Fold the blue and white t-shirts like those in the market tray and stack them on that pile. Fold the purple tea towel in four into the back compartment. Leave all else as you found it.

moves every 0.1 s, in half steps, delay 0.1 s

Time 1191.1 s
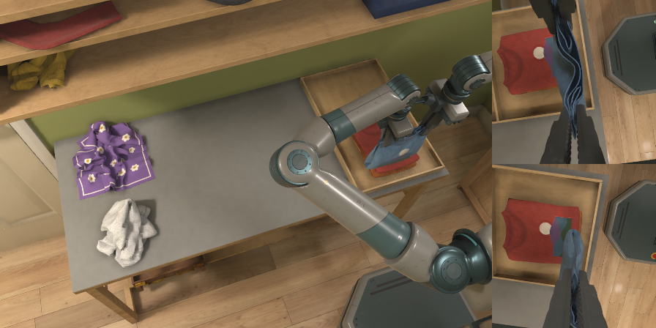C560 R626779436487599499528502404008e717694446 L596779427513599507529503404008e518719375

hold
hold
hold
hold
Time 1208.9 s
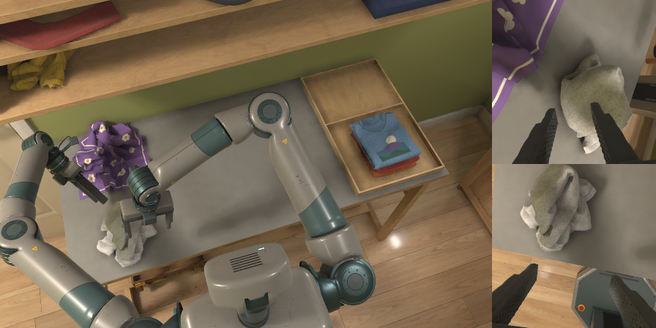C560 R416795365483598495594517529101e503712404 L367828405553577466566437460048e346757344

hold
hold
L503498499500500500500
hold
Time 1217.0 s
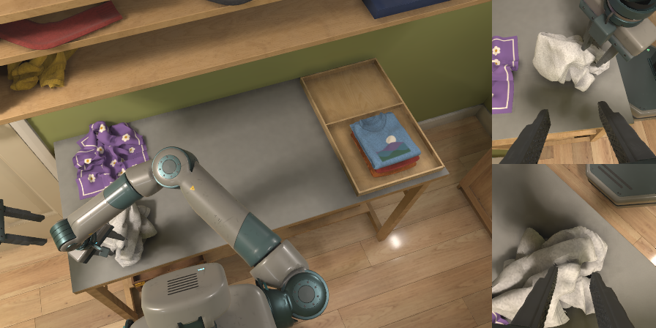C560 R384831367519596523439530426046e445741383 L337800368555582514531496405068e298751274

R504528502e493558501
R504516500503500499500e494538499
Re496520498
Le500496504
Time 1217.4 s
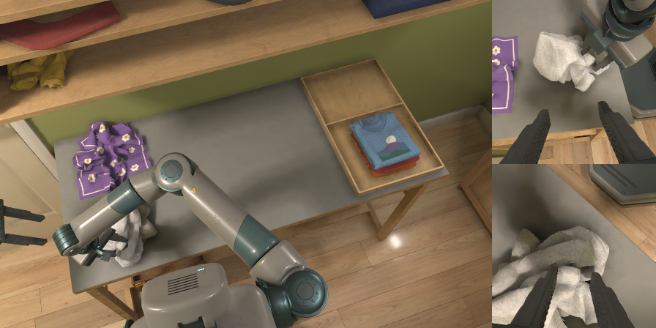C560 R384836367521595525439532427046e445748384 L337800368555582514531496405068e298752274

R503498499500500500494
hold
hold
hold
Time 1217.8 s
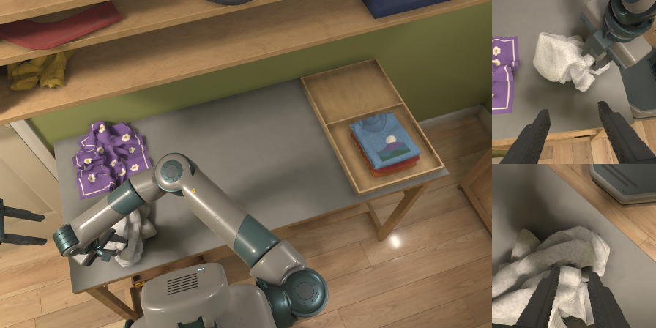C560 R384836367521595525439532427040e445747384 L337800368555582514530496405068e298751274

R503498499502500501493
R504498500
R507496504500500500494
R509496505500500500500
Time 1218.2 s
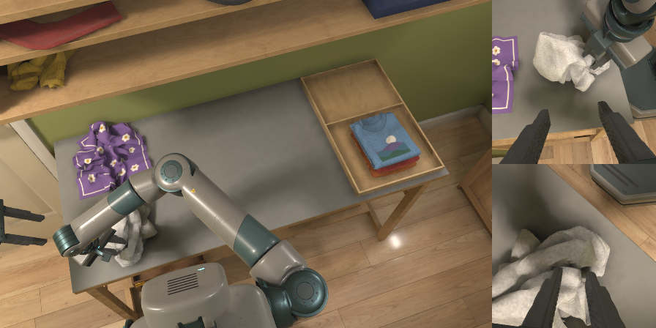C560 R384836367520595525439532427027e445747384 L337800368555582514531496405068e298751274

R508494506500500500493
R508494506
R508494506500500500494
R510494507
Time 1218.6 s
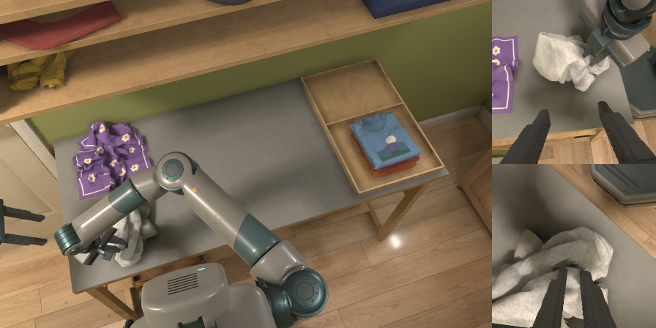C560 R385836368521595525439532427020e445747385 L337800368555582514531496405068e298751274

R508494506500500500497
R507496504
R505496503500500500495
R505496503500500500495
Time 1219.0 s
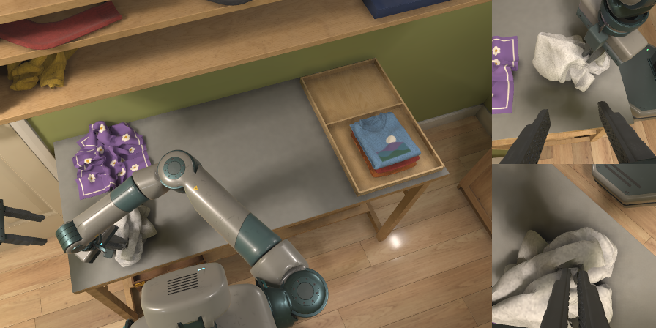C560 R386835369521595525439532427011e446746386 L337800368555582514531496405068e298751274

R507496504
hold
hold
hold
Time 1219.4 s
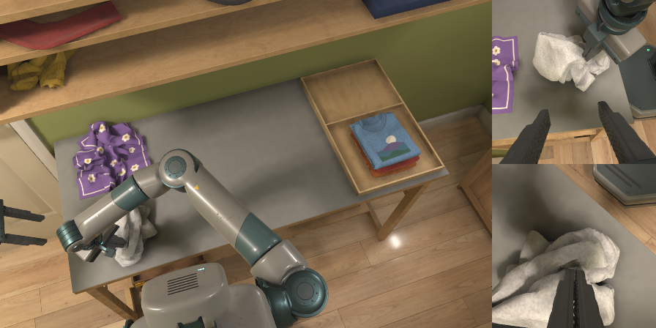C560 R387835370521595525439532427003e447746386 L337800368555582514531496405068e298751274

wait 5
R503494499e502506501
R504482500496496503500e511502510 L503496499501502498500
R506462501494492503500 L504494497502502496500
R510434503489484508500 L505490498502502492500
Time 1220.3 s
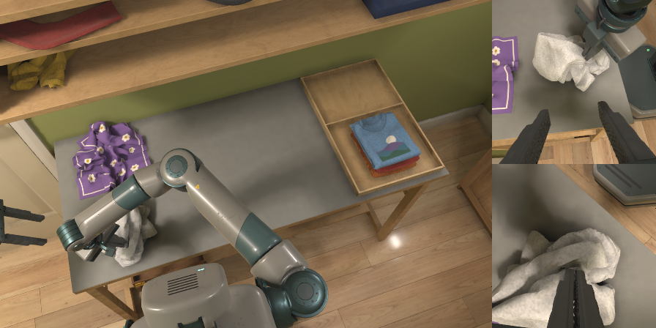C560 R387833370519595524440531426003e449745388 L337800368556581514530496405068e298751274

R515410506485478508500 L509488496503500490500
R520396506481474510500 L511484497504500488500
R523390508481472510500 L513482496505500487500
R527390509486472509500 L513482496505500487500
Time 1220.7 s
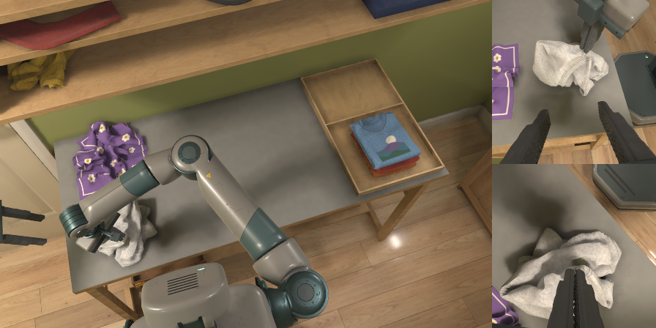C560 R389818371511598517449521416003e458737394 L338798368561578515529496405068e298751273

R532390512492472507500 L516480495506500485500
R536392512495472504500 L520478497506500485500
R542392515498472504500 L522476496506500485500
R547394518498474504500 L524474497506500485500
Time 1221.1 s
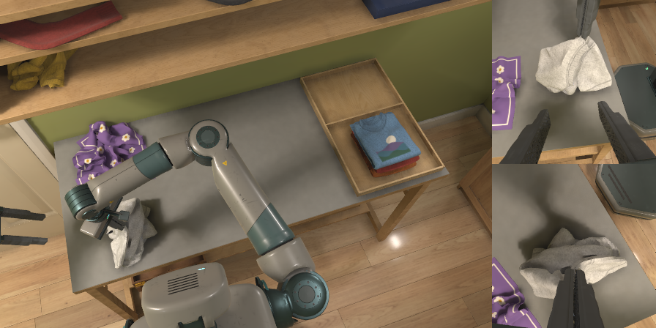C560 R394800373505599515463516409003e468728398 L341795368567572518529496404068e298752271

R551396520498474504500 L527472496506500485500
R555396520498474504500 L529472497506500485500
R557396521498472504500 L532470499506502485500
R558396519498472504500 L533470497506502485500
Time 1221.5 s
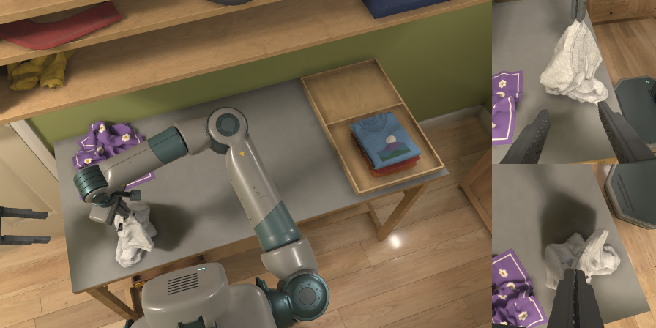C560 R402784377500599515477514404003e480720401 L345791367573565519529496404068e298753269

R558398519498472504500 L535470498506502485500
R559400517501474503500 L535472498507500483500
R559400517500474504500 L537472499507500483500
R560400515503476506500 L537474499506500485500
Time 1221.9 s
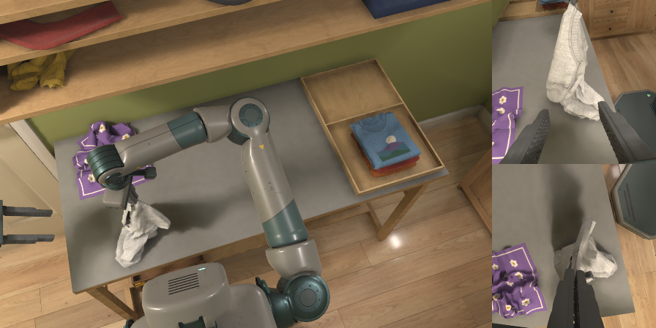C560 R411768380496599514491514401003e492713403 L350787367579558521528497404068e298753268

R560400515504476509500e581446495 L538474500506500485500
R561400516504476509500e586436486 L543474500507500486500
R561400516506476510500e586442486 L546474499507500486500
R561402516506476510500e582460491 L549472501507500486500
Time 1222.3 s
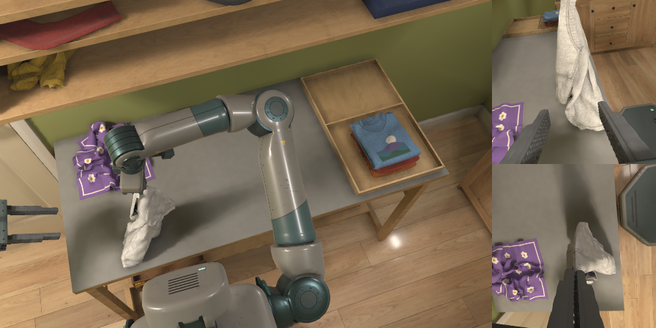C560 R421752383489598516504516401003e506704401 L357783367583551523528498404068e298754267

R563402517506478510500e578472493 L551474502506500485500
R565404518506478510500 L552474504507500483500
R567404519504478509500e583470484 L555474504507500483500
R566404516506478510500e587462475 L556474504506500485500
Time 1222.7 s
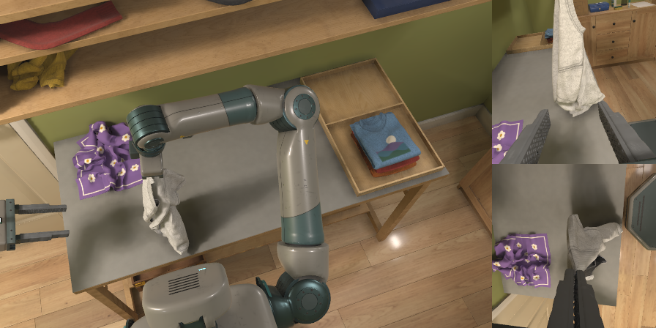C560 R431736385481597517516520403003e520699400 L364779368587542524527499404068e298754267

R566408516506478510500e583466475 L557474503506500485500
R557422512505480507500 L549478501506500488500
R545440510503484506500 L538482500505500491500
R526464507 L524488501503500495500
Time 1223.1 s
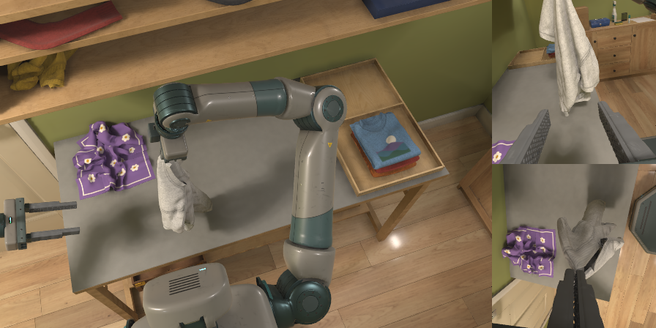C560 R440723388474595517526524406003e531695396 L373775368590535525527500404068e298754267

R514482503
hold
hold
hold
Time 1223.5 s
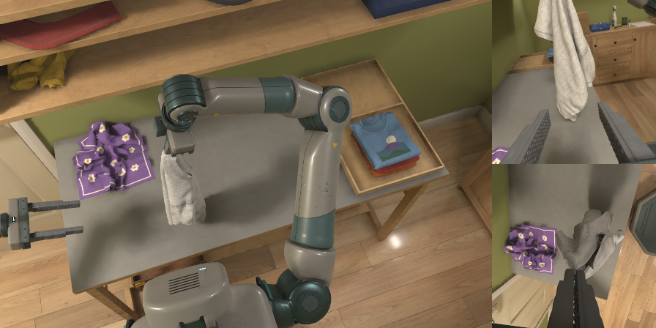C560 R441721388473595517527524407003e533695396 L374775369590534525527500404068e298755267

hold
hold
hold
hold
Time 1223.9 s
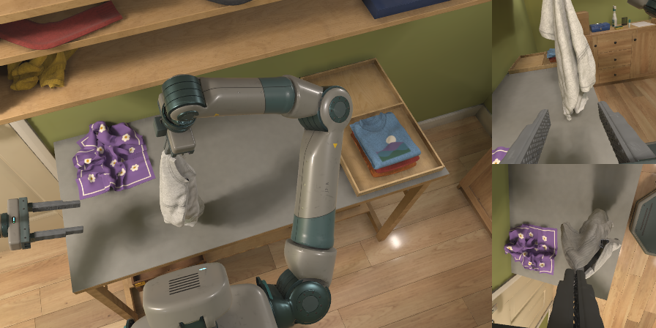C560 R441721388473595517527524407003e533695396 L374775369590534525527500404068e298755267

hold
hold
hold
hold
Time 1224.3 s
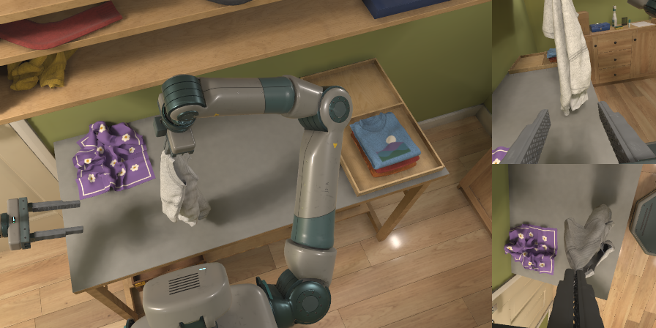C560 R441721388473595517527524407003e533695396 L374775369590534525527500404068e298755267

hold
hold
hold
hold
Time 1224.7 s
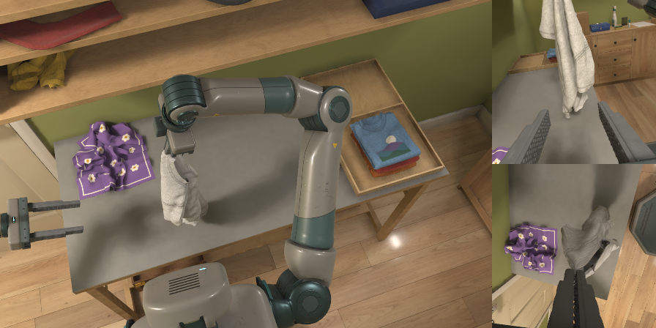C560 R441721388473595517527524407003e533695396 L374775369590534526527500404068e298755267

R505498498
hold
hold
hold
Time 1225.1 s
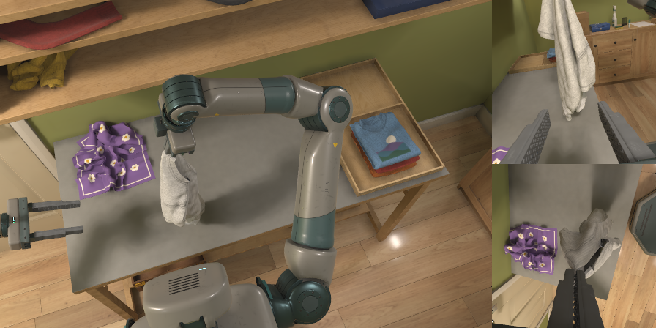C560 R441721388473595517527524407003e533695396 L374775369590534526527500404068e298755267

hold
hold
hold
hold
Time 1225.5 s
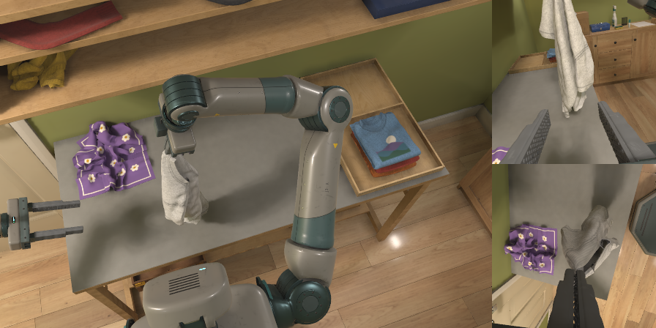C560 R441721388473595517527524407003e533695396 L374775369590534526527500404068e298755267

hold
hold
hold
hold
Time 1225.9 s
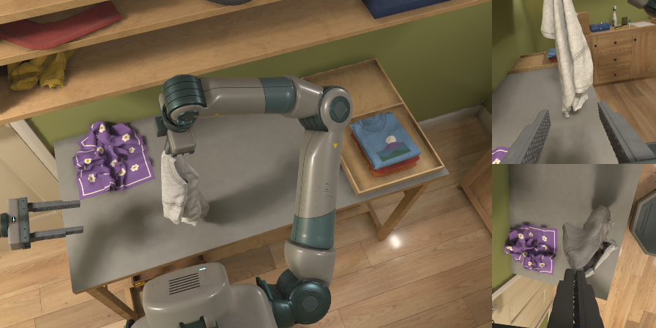C560 R441721388473595517527524407003e533695396 L374775369590534526527500404068e298755267

hold
hold
hold
hold
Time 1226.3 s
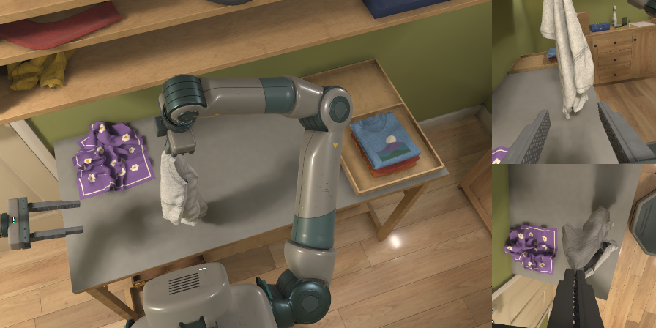C560 R441721388473595517527524407003e533695396 L374775369590534526527500404068e298755267

hold
hold
hold
hold
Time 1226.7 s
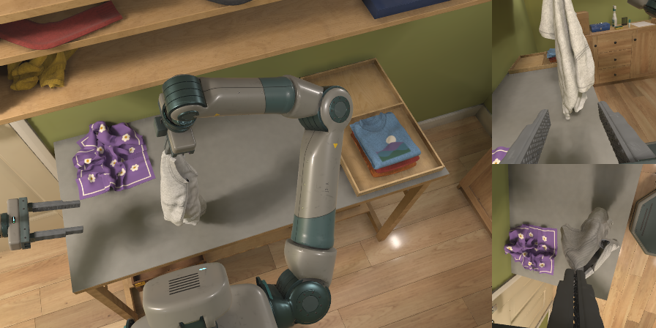C560 R441721388473595517527524407003e533695396 L374775369590534526527500404068e298755267

hold
hold
hold
hold
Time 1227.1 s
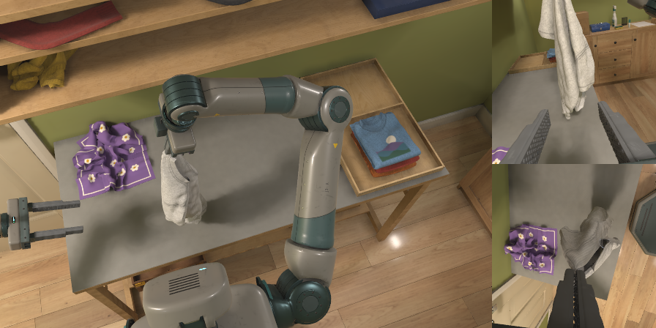C560 R441721388473595517527524407003e533695396 L374775369590534526527500404068e298755267

hold
hold
hold
hold
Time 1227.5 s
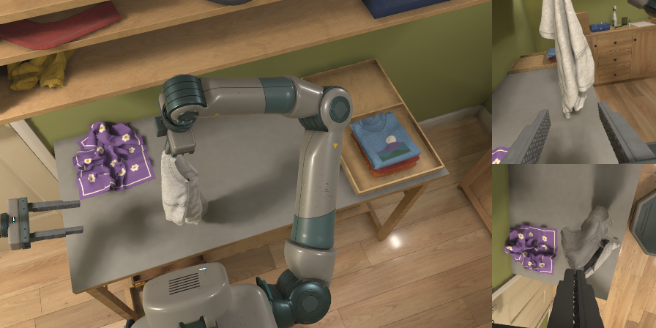C560 R441721388473595517527524407003e533695396 L374775369590534526527500404068e298755267

hold
hold
hold
hold
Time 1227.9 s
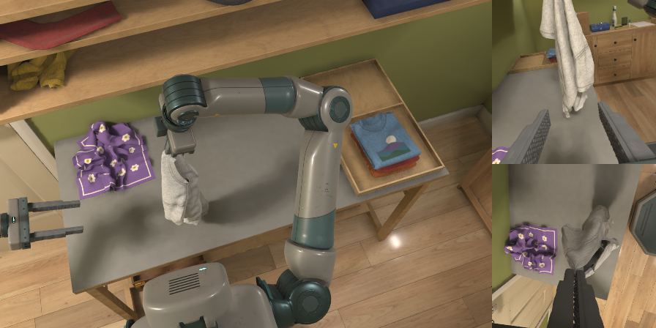C560 R441721388473595517527524407003e533695396 L374775369590534526527500404068e298755267

hold
hold
hold
hold
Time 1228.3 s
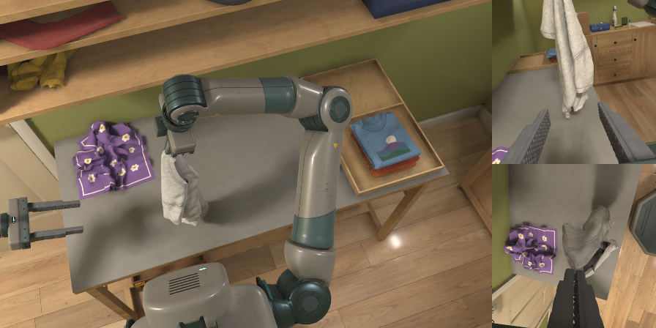C560 R441721388473595517527524407003e533695396 L374775369590534526527500404068e298755267

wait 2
R503498499499506502500
R503498499496512503500 L505498498
R503498499494524503500 L507498499
R504498497490532506500 L511498501
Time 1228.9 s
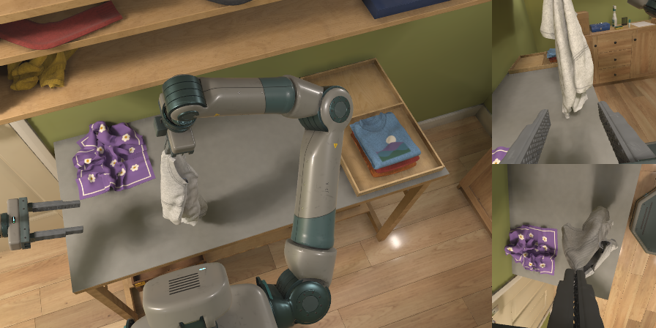C560 R441721388473595517523523406003e533694396 L374775369590534526527500404068e298755267

R504498497489538508500 L511498501
R504498497489540508500 L512498502
R503498499489542508500 L512498502
R503498499489542508500 L512498502
